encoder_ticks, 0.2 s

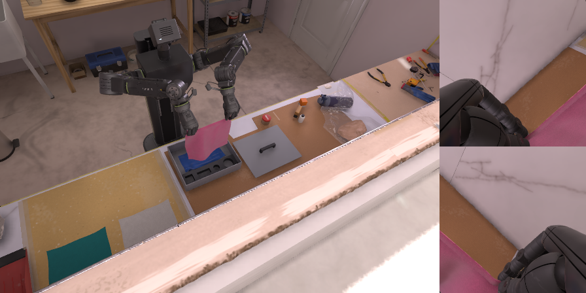R joints 137 26 -112 83 103 -71 52, 573 -87 334, 0 3 -100, 100 6 0, 0, tips 13 35 105, 18 42 106, 2 39 106, -11 38 102, -24 40 92. L joints 136 26 -112 83 103 -71 52, 573 89 334, 0 -3 -100, -100 5 0, 0, tips 13 -30 106, 18 -41 105, 4 -39 106, -11 -38 102, -24 -40 92. Torso joints 647. Base. Camera 1202 -383 1248, -46 33 -83, 49 87 7
3603,2342,772,2992,3219,1242,2636,0,13,35,105,18,42,106,2,39,106,-11,38,102,-24,40,92,3601,2345,776,2991,3220,1237,2636,0,13,-30,106,18,-41,105,4,-39,106,-11,-38,102,-24,-40,92,647,0,0,2048

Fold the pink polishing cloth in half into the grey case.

3598,2346,768,2993,3214,1246,2639,0,16,65,88,16,26,97,4,30,100,-11,39,102,-23,41,92,3592,2339,777,2981,3219,1243,2629,1,17,-66,88,16,-24,97,4,-29,101,-10,-38,102,-23,-40,92,647,0,0,2048
